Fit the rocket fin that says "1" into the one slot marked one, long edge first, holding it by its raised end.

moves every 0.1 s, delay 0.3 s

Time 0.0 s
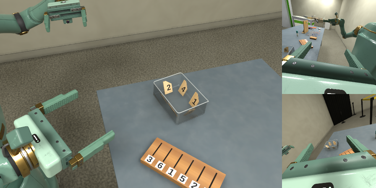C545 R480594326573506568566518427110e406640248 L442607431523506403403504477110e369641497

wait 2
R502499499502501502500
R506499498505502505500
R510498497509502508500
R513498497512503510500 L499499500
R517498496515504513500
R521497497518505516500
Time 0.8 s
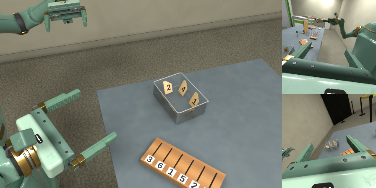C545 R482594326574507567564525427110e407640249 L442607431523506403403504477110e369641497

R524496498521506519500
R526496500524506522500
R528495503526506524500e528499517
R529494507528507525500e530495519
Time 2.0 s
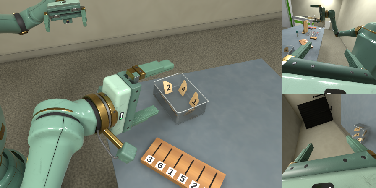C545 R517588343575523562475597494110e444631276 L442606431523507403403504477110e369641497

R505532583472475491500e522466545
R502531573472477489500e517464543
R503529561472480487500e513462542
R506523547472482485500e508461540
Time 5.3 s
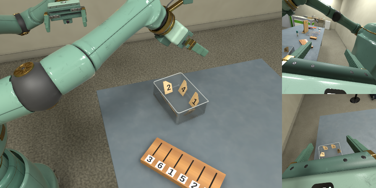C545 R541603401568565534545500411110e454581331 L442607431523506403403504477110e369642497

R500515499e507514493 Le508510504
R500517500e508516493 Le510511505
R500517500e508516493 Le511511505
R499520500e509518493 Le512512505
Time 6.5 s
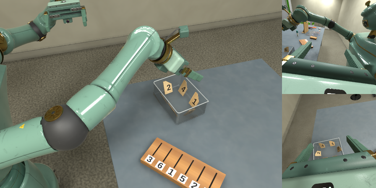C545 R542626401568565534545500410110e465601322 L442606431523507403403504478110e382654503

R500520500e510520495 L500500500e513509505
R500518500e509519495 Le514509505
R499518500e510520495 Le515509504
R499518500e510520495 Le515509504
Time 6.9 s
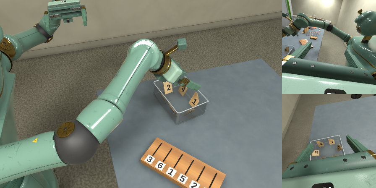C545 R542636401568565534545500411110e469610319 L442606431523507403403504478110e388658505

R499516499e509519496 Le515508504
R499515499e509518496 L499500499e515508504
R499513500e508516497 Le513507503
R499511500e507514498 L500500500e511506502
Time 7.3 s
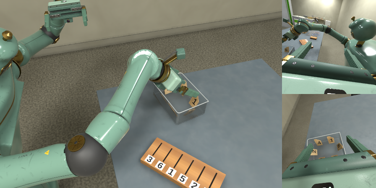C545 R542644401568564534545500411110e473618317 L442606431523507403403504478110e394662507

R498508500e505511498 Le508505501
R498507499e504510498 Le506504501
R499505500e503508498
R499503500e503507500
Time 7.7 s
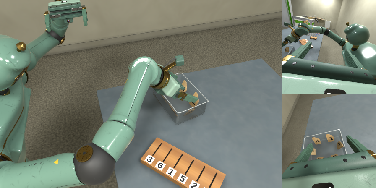C545 R541650401568564534545500411110e476625316 L442606431523507403403504478110e400664509

hold
hold
R499500500500500500460
R499500500500500500460
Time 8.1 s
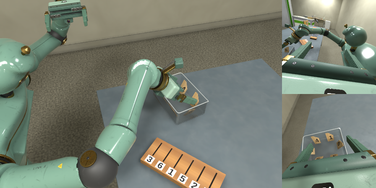C545 R541651401568564534545500411110e478628315 L442606431523507403403504478110e402665509

R499500500500500500460
R499500499500500500477
hold
R500500500
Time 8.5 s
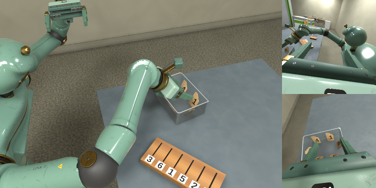C545 R541651401568564534545500411070e478629315 L442606431522506403403504478110e402665509

hold
R503502502499500502500
R507505504497500505500
R511510506495500509500
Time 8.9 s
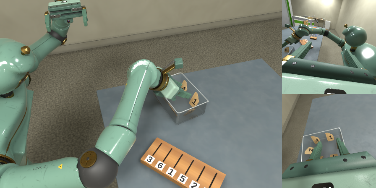C545 R541652401568564534545500411047e478629315 L442606431522506403403504478110e402665509

R513513506495500510500
R513516506495500511500
R512518505494500511500
R510520506496500508500
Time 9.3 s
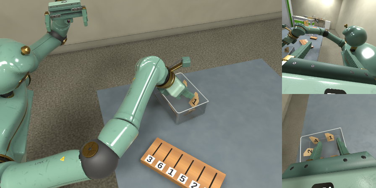C545 R546656403560574530545500411047e478630324 L442606431522506403403504478110e402665509

R510522506498501505500
R510522504
R508518503
R506513502
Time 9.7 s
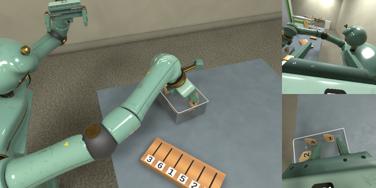C545 R550663405551582526545500411047e477632335 L442606431522506403403504478110e402665509

R504508502
R502505502
hold
R500499500
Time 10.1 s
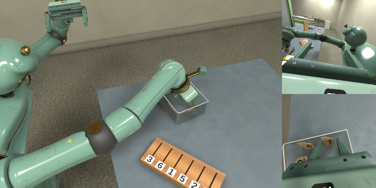C545 R553671407550583525544500410047e476637341 L442606431522507403403504478110e402665509

R500499499500500500481
hold
hold
hold
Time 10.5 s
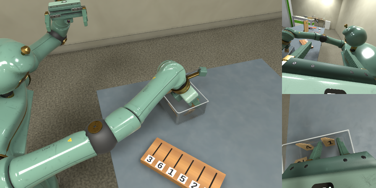C545 R554672407550583525544500410047e476638343 L442606431522506403403504478110e402665509

hold
R500499500500500499490
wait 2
R499499500
hold
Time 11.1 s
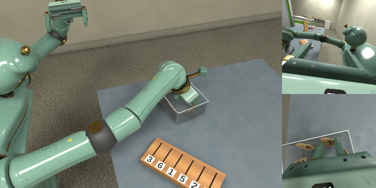C545 R554672407551583525544500410034e476638343 L442607431522506403403504478110e402665509

R499497500
R498493499
R496486498
R495480497
R490472496500499500500
R484464494500498500500
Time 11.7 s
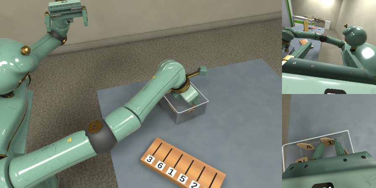C545 R554670407551583525544500410034e476638343 L442607431522506403403504478110e402665509

R476461491502495497500
R468462488504491494500
R460469485505488493500
R454479484505487493500
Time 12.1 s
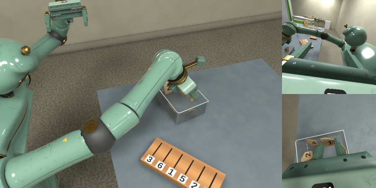C545 R549657405551582526546500411034e475631338 L442607431522506403403504478110e402665509

R451490484506486493500
R450500483507486493500
R452510484507486493500
R454518485507486494500
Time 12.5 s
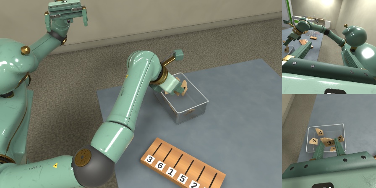C545 R532646399555573541560499420034e477625314 L442606431522506403403504478110e402665509

R459528487508487494500
R465535489508487494500
R473537492507489496500
R482533495505492497500
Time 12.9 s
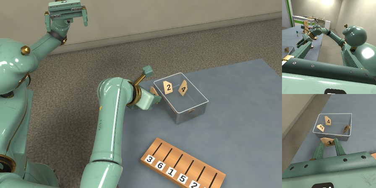C545 R512651392553562558574499433034e475632292 L442606431522506403403504478110e402665509

R490527498
R495520499501498500500
R498512500
hold
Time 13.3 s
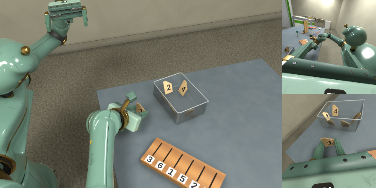C545 R502667389548553570583500444034e473648279 L442606431522506403403504478110e402665509

hold
hold
hold
R499502500
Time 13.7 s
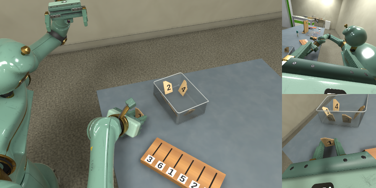C545 R502670389547553571583500445034e472650278 L442606431522506403403504478110e402665509

R499505500500500499500
R499506500
R499505499
hold
R500501499500500500513
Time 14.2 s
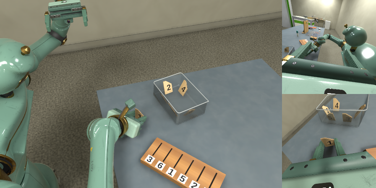C545 R502672389547553571583500445034e472651278 L442607431522506403403504478110e402665509

R500501500
hold
hold
R499499500500501501500
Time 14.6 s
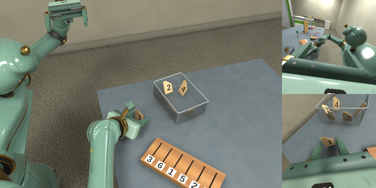C545 R502673389547552571583500445047e472652278 L442607431522506403403504478110e402665509

R500499500497504502500
R500499500494507504500
R499498500491510506500
R499498499490512508500
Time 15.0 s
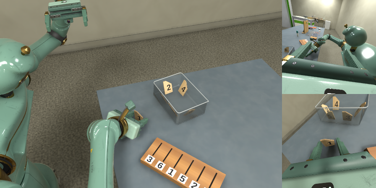C545 R502673389547553570583500444047e472652278 L442606431522506403403504478110e402665509

R500498499490513509500e507473525
R499498499490513510500
R499498500490513510500
R499498500491513510500
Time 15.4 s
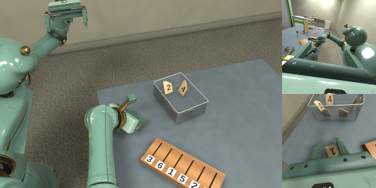C545 R502672389551566555573500432047e475645285 L442606431522506403403504478110e402665509

R500498499492513511500
R500498499492513512500
R500498500493513512500
R499498500493513511500
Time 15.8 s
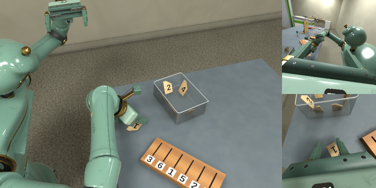C545 R502672389549580536559500419047e477635296 L442606431522506403403504478110e402665509

R499498499494513512500
R499498499495513512500
R500498499495513513500
R500498500496513513500
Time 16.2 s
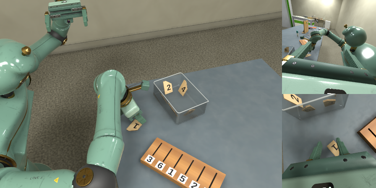C545 R502672389539590518542500409047e478629305 L442607431522506403403504478110e402665509

R500498500497513513500
R499498500497513513500
R499498500498513513500
R500499499499513513500
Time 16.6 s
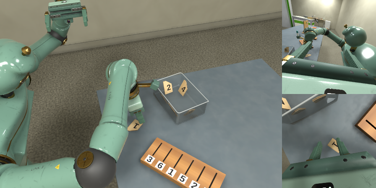C545 R502671388520598505521500402047e477626315 L442607431522506403403504478110e402665509

R500499499499513513500
R500499499500513513500
R499498500500513513500
R500498499501513513495
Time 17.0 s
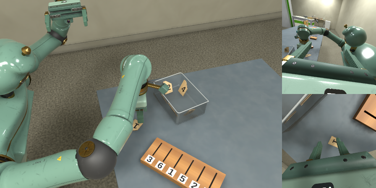C545 R502671388504600501504501400047e477626319 L442607431522506403403504478110e402665509

R500498500502513513500
R500499499503513513492
R499499499503513513500
R499498499504513513495
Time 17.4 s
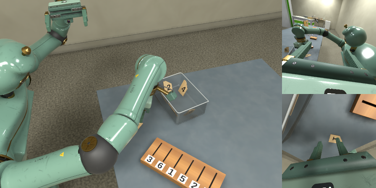C545 R503670388482598503482500402042e478629324 L442607431522506403403504478110e402665509

R499498500505513513500
R500498500505513512495
R500499499505513512500
R499499499506512511500
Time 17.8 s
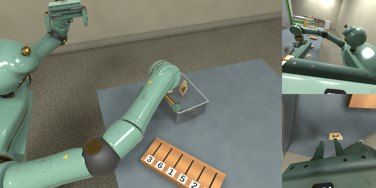C545 R502670388467593512466500406031e479632324 L442607431523506403403504478110e402665509

R499499500505510509500
R500498500504508507500
hold
R499499499501501501497
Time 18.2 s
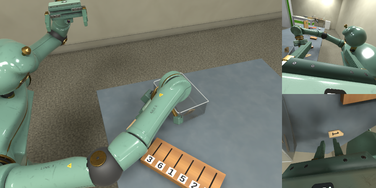C545 R503670388455585527449500414026e480637320 L442607431522506403403504478110e402665509

hold
R499500500
hold
hold
